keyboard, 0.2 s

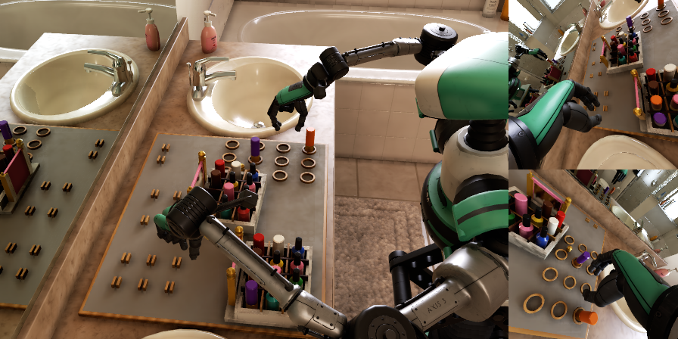R 87 840 1202, 0 100 1, -97 -1 23, 38, tips 15 20 124, 24 73 125, 6 73 125, -10 40 66, -22 39 60. L -125 767 696, 0 100 1, 39 1 -92, 14, tips 15 -32 124, 24 -61 125, 6 -61 126, -10 -40 66, -21 -40 59. Base. Camera 972, 0 64 77, 100 1 0

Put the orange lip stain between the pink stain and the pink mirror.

R> d32 f1 w20 q7 L> x1
